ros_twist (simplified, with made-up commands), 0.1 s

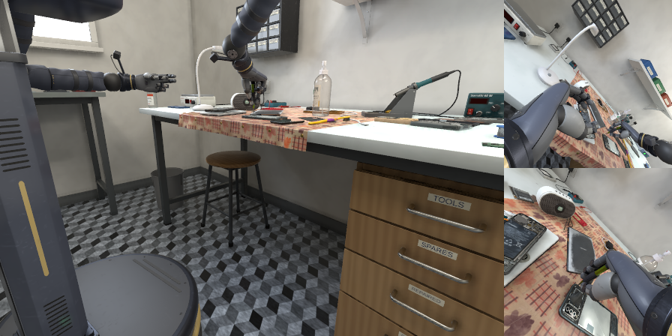R 586 -109 816, 19 2 -98, 98 7 19, 3, tips 15 37 124, 24 57 126, 6 52 124, -10 43 56, -22 42 51. L 469 231 905, 29 -96 0, -96 -29 0, 35, tips 15 -22 124, 24 -72 125, 6 -72 125, -10 -40 66, -22 -39 59. Base. Camera -222 -693 856, 77 56 -29, 59 -81 0

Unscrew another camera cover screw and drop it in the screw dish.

right_twist: {linear: {x: 0.004, y: -0.005, z: -0.005}, angular: {x: 0.02, y: 0.00, z: 0.82}}
right_gripper: {position: 0.000}
right_thumb: {thumb_x: 0.000, thumb_y: 0.000, thumb_z: 0.000}
right_index: {index_x: 0.000, index_y: 0.000, index_z: 0.000}
right_middle: {middle_x: 0.000, middle_y: 0.000, middle_z: 0.000}
right_ring: {ring_x: 0.004, ring_y: 0.004, ring_z: 0.010}
right_little: {little_x: 0.000, little_y: 0.000, little_z: 0.000}
left_twist: {linear: {x: 0.000, y: 0.000, z: 0.000}, angular: {x: 0.00, y: 0.00, z: 0.00}}
left_gripper: {position: 0.035}
left_thumb: {thumb_x: 0.000, thumb_y: 0.000, thumb_z: 0.000}
left_index: {index_x: 0.000, index_y: 0.000, index_z: 0.000}
left_middle: {middle_x: 0.000, middle_y: 0.000, middle_z: 0.000}
left_ring: {ring_x: 0.000, ring_y: 0.000, ring_z: 0.000}
left_little: {little_x: 0.000, little_y: 0.000, little_z: 0.000}
cmd_vel: {linear: {x: 0.000, y: 0.000}, angular: {z: 0.00}}
